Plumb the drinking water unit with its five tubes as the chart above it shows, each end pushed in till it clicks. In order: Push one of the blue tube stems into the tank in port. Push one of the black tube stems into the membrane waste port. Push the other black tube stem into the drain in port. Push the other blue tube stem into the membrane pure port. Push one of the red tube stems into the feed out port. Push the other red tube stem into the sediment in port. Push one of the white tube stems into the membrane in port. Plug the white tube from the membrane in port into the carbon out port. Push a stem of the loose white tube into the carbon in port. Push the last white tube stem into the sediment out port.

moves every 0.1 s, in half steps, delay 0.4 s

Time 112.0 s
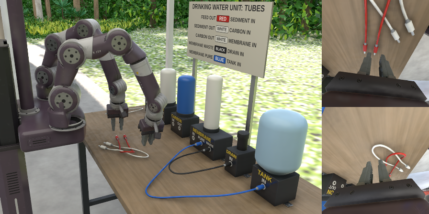C518 R486642556481591538410500456020e461530526 L449641595493596527403500475026e421525588

R495540514500490500500
R495550514500490498500
R496540508
R496524502
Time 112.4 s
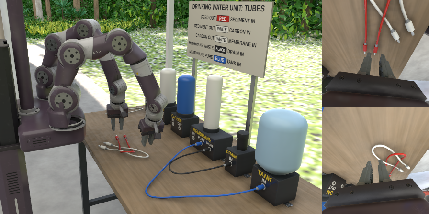C518 R486643556481590538411500455020e462531527 L449641595493596527403500475026e421525588

R498510500
hold
hold
hold
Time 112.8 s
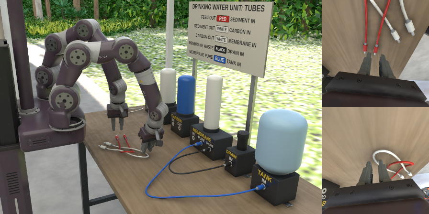C518 R486652559478591537414500449020e466538530 L449641595493596527403500475026e421525588

hold
R498500500
R498502500
R498504502
R498506502
R498506500
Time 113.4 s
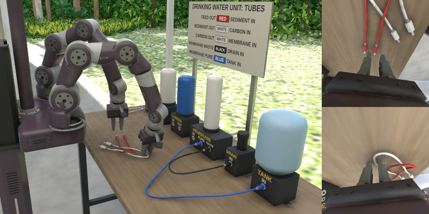C518 R486654559479591537414500449020e467539530 L449641595493596527403500475026e421525588

R498504500
R498504500
R498498500
hold
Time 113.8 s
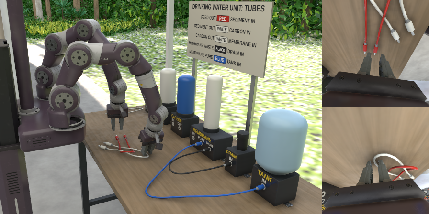C518 R486655559479591537414500450020e467540530 L449641595493596527403500475026e421525588

hold
hold
hold
hold
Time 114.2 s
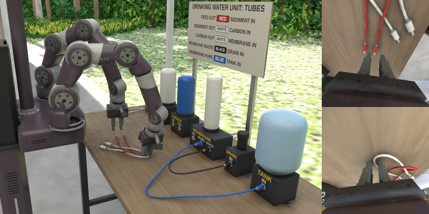C518 R486655559479591537414500450020e467541530 L449641595493596527403500475026e421525588

R498498502500500500486
hold
hold
hold
hold
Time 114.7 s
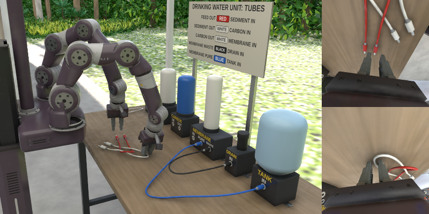C518 R486655559479591537414500450018e467541530 L449641595493596527403500475026e421525588

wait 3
L498502500
L498506502
L498510502502500500500
L498510502
L498508500502500500500
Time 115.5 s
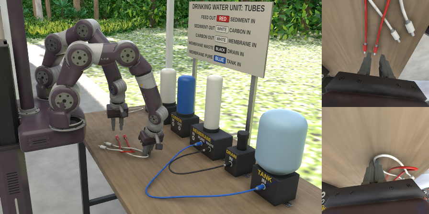C518 R486655559479591537414500450005e467541530 L449641595493596527403500475026e421525588

L498508500
L498508500502500500500
L498508502
L498508502502498500500
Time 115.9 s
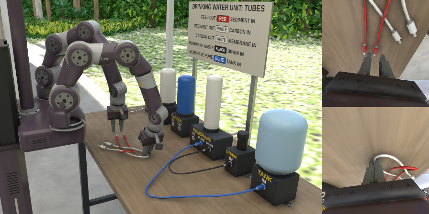C518 R486655559479591537414500450005e467541530 L449644595493596528403500475026e422527588

L498508502
L498508500
L498510500502500500500
L498510502
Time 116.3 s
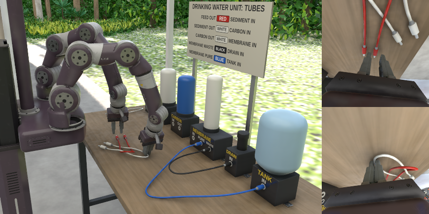C518 R486655559479591537414500450005e467541530 L449646595493595529403500475026e424529587

L498508502
L498508502500500500500
L498508502502500500500
L498508500
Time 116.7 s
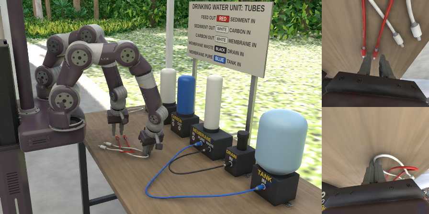C518 R486655559479591537414500450005e467541530 L449648595492595531403500474026e425531586

L496510500
L496510500
L498510502
L498510502
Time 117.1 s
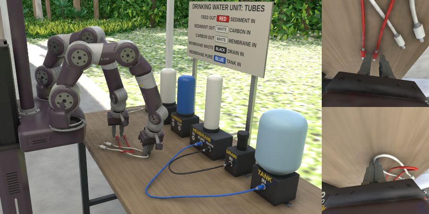C518 R486655559479591537414500450005e467541530 L449650595492595531403500474026e426533585

L498510500
L498510500
L498510500
L498510502
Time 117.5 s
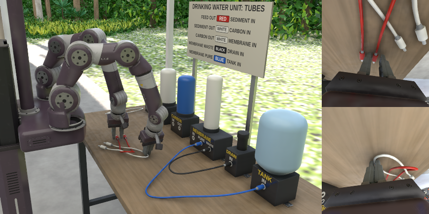C518 R486655559479591537414500450005e467541530 L449653595492595532403500474026e427535585

L498510502
L498498500
hold
hold
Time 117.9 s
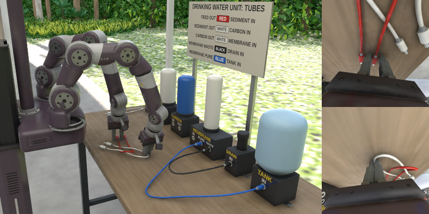C518 R486655559479591537414500450005e467541530 L449655595492594532403500474025e428537585

hold
hold
hold
L498498502500500500496
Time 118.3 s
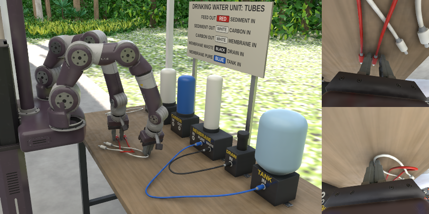C518 R486655559479591537414500449005e467541530 L449655595492595532403500474026e428537585

L498500502
hold
hold
L498500500500500500478
hold
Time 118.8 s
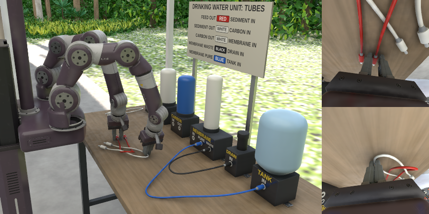C518 R486655559479591537414500450005e467541530 L449655595492595532403500474022e428537585

hold
hold
L496498502
L496492504
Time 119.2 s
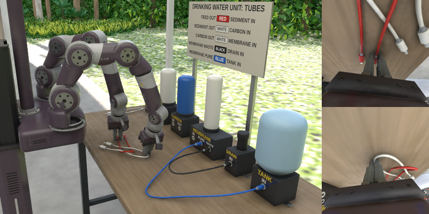C518 R486655559479591537414500450005e467541530 L449655595492594532403500474014e428537585

L490488510498498500500
L481486521498496500500
L470486535498494500500
L460488546498494500500
L454492552496492500500
L449494558496492500500
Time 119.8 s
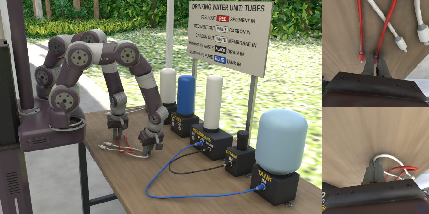C518 R486655559479591537414500450005e467541530 L448654596491595531404500474013e427535586

L447496560496492500500
L447496560498492500500
L449494560498492498500
L451494560
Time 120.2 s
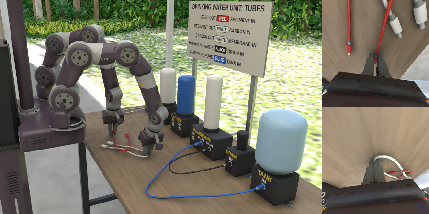C518 R486655559479590537414500450005e467541530 L441652605491596528405500469013e424531593

L453492562498498500500
L455492564
L457492564500500500500
L457490564
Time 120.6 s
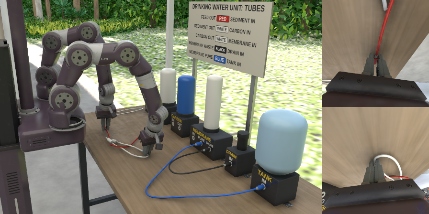C518 R486655559479590537414500450005e467541530 L430651619490596524407500463013e418528604

Re502500500 L459490566500502500500e450496538
L459490566500504498500e454496538
L461490562e466494536
L467490557502502500500e474496533
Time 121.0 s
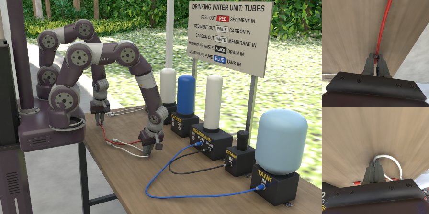C518 R486655559479591537414500450005e467541530 L420650632490597522407499462013e410527614

L474494543e481498525
L483494529e485498515
L489496518e494500510
Le498500504
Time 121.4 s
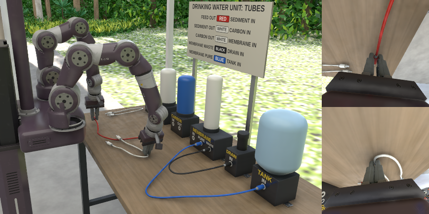C518 R485655559479591537414500450005e468540530 L411648646492597521407500464013e401525623

L500498500500500500500
hold
L498498500
hold
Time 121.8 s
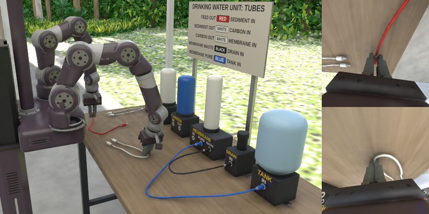C518 R485655559479591537414500450005e468540530 L407647653491597522406500465013e398525627

hold
hold
hold
L500498498
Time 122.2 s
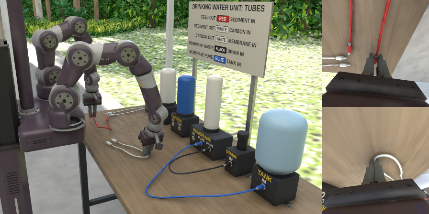C518 R486655559479591537414500450005e468540530 L407647653491597522406500465013e398525628

hold
hold
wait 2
R498498500500500500490 L500488498496500498500
R498498500500500500510 L502474498494500498500
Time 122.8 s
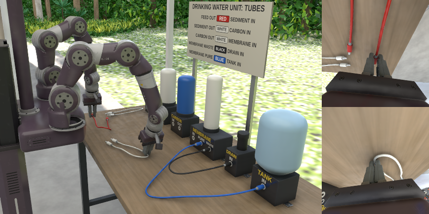C518 R486655559479591537414500450005e468540530 L407647653491597522406500465013e398525627

R498498500500500500508 L502456498490500498500
L504444498486500495500
R500496498500500500505 L504440500486500495500
R500494498 L504442502486500495500
R498490500 L504444500486500495500
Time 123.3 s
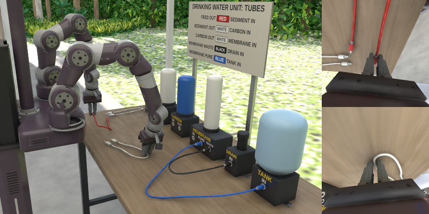C518 R485655559479591537414500450015e468540530 L407643653493598519406500465013e398522628

R496486498 L508442496486504495500
R496470496500502500500 L522434497486514495500
R496450494498508500500 L540432502490526496500
R493432486496520500503 L562444507496544498500
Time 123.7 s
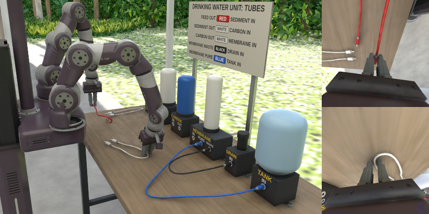C518 R486655559479591537414500450018e468540530 L408630653496600509406499465013e396509631

R487422473494534502500 L578462510502560500500
R484420459492550506500 L590478510504570500500
R478422449492562508500 L596490512504574498500
R475422445490570510500 L598500512504576496500
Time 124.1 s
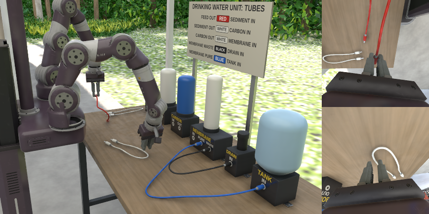C518 R485646558481591537411500454018e464535529 L415617653500600502402500479013e389503623

R473422441489574512504 L598512512504574494500
R473422441491574514500e423434478 L594532510506572492500e532514511
R473424441493574514500e429438483 L588550512511568488500e561540523
R473426441495576516500e422450488 L585568516513560485500e565546527
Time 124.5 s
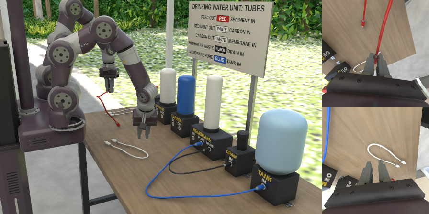C518 R482629549493593537400495492021e450519523 L435613656500600505405499530013e396505623

R475426443497574516503e416464496 L581576520513552481500e563552531
R474432449499566516500 L575570529513540481500e555556533
R478442455499556514500 L566554539511528482500e545554532
R483458467500542510500 L556538543509516486500e533548530
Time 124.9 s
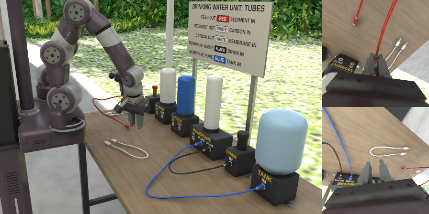C518 R476612536505594533413488547025e431505518 L455621659509599508432500574013e408512627

R489474479500526506500 L546526544506506490500e523540525
R495488488500512504500e494494502 L532514536504502492500e515528519
L519506521e507516512
R498500498 L508502508e504508504
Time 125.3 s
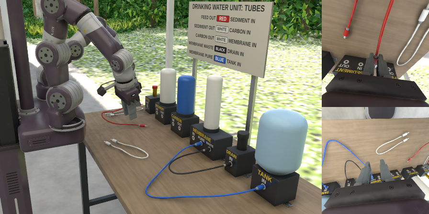C518 R472598525510595529445481581028e414500518 L470635666523597511454500589013e420524635

Le502502500
hold
hold
hold
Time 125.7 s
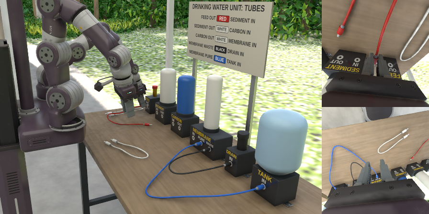C518 R471596523511595528452480586028e410499519 L477638672527595513456500590013e424531639

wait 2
L496502508
L491506518
R498498500 L487512531
L482516543
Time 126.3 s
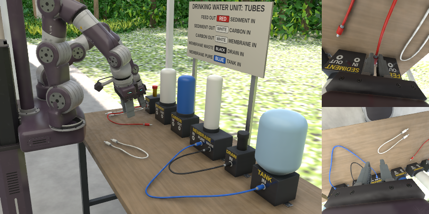C518 R471596523510595528452480585028e410499519 L477638673527595513456500590013e424531639

L480520549
L482520551
L488516543
L494510534
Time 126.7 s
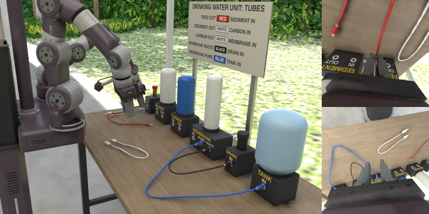C518 R471596523510595528452480585028e410499519 L476640676527595513456500590013e424533642

L499504520
L504500508
hold
hold
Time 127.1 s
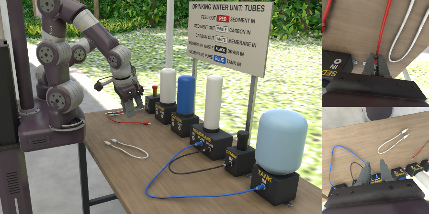C518 R471596523510595528452480585028e410499519 L472644687527595513456501590013e422538649

hold
hold
hold
L500498500
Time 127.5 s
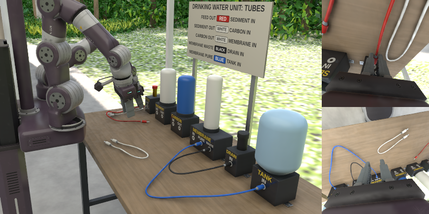C518 R471596523510595528452480585028e410499519 L473645690527595513456500590013e422540650

L504498502
L508498502
L510498502
L510498504
L510498504
L512496505500500498500
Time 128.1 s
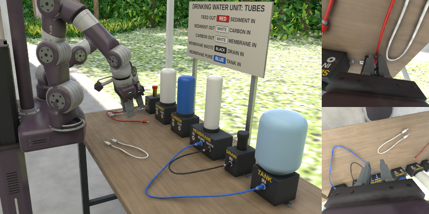C518 R471596523510595528452480585028e410499519 L474645690527595513456500590013e423540650

L512496505
L514498505502500496500
L514498505
L516496507502500496500
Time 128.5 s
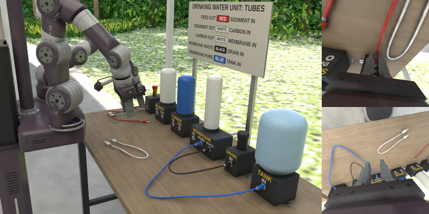C518 R471596523510595528452480585028e410499519 L475645691527595513455500590013e424542651

L520496509
L522496511
L522496511502500494500
L524496511
